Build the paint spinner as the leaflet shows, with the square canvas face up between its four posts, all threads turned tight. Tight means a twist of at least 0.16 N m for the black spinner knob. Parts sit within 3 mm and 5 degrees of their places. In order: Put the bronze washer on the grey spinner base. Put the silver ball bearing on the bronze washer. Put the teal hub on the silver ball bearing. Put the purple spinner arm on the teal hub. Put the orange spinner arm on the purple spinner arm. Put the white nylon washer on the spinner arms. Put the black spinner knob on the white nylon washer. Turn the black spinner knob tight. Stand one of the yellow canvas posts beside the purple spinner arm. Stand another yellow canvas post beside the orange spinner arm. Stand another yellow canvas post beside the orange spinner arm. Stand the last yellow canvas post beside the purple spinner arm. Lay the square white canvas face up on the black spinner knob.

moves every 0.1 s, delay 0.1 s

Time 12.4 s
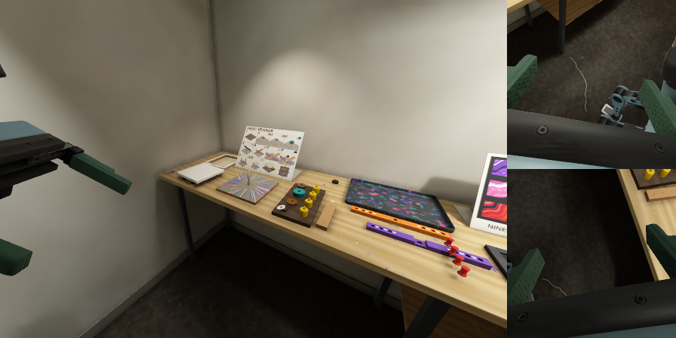C523 R570539279459568561560470574110e634558214 L457530290581558500501499400110e365559278 E522523

hold
R500497500 L500497500
R500489499e498492501 L500490499e500491500
R499481498501500500500e497484500 L499481498501500500500e501484500
R499474499e497477499 L499475499e499476498
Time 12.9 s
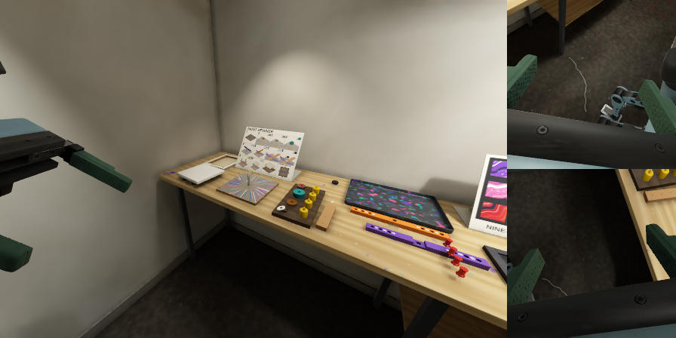C523 R570538279459567562560469574110e634559216 L457530290581558501501499400110e366558279 E522523

R500472500e497475501 L500473499e497470494
R500475500e497477500 L500475499500500500500e497472494
R500479500e497480497 L500479500e498478496
R500481500e497480495 L500480501e499480496
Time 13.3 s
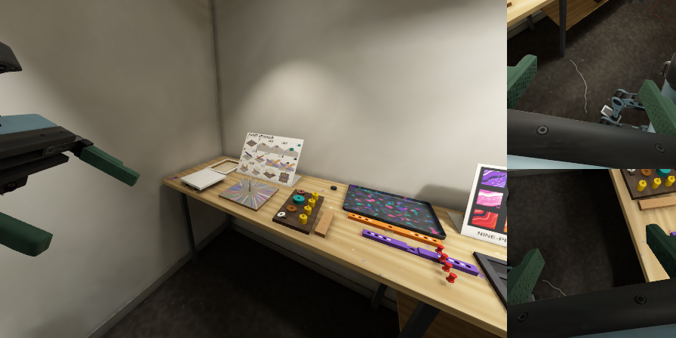C523 R571538283459567562560469574110e634559220 L459529294581558501501500400110e366557281 E522523

R501485501e497481492 L501484501e500483498
R501494502499500500500e498489492 L501492502499500500500e502492500
R501501502 L501500503
hold
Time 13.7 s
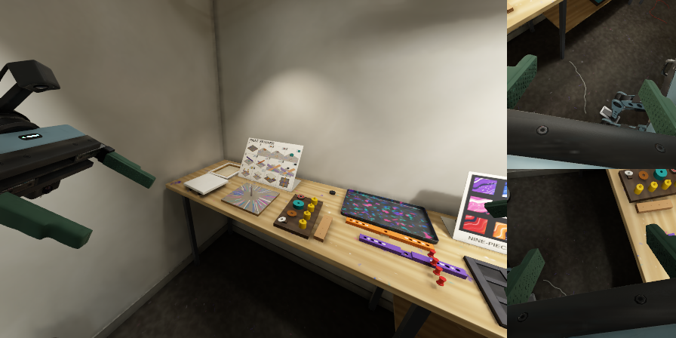C522 R573543288459567561560470574110e635563221 L461534299581558500501499400110e368561285 E522523

L500500500
hold
hold
E495507
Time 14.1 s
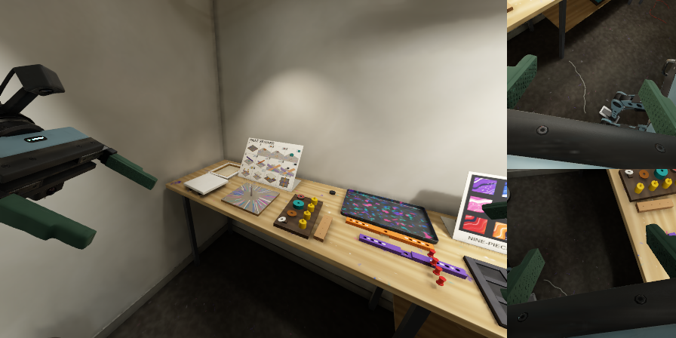C523 R573542288459568561560470574110e635562221 L461534299581558500501499400110e368561285 E522523

E478530
E455561
E434588
E426598
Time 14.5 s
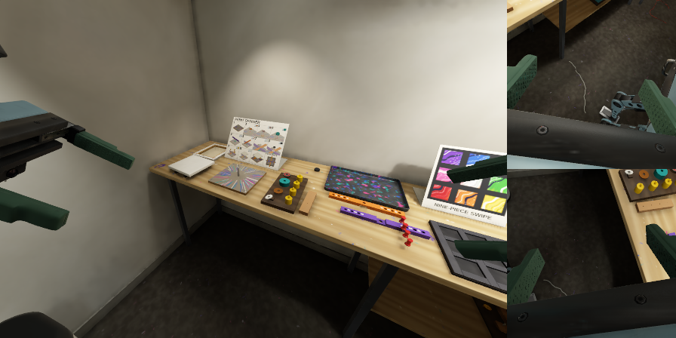C535 R563537299450567554548470582110e634558242 L450529292580558513517499401110e361556264 E514535

E435587
E457558
hold
hold
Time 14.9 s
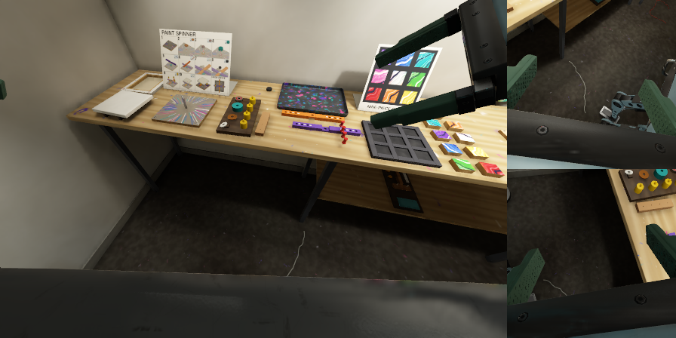C552 R545531314439567541528470591110e628551275 L437523282575558531539499408110e356550234 E501552

hold
hold
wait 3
B502502500
B506505500
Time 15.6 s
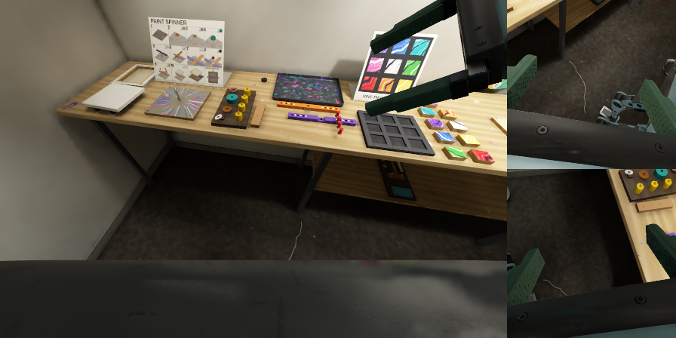C553 R545531315438567541527470591110e627551277 L436522281575558532540499408110e356549233 E500553

B511508499
B515512499
B520516499
B524519499
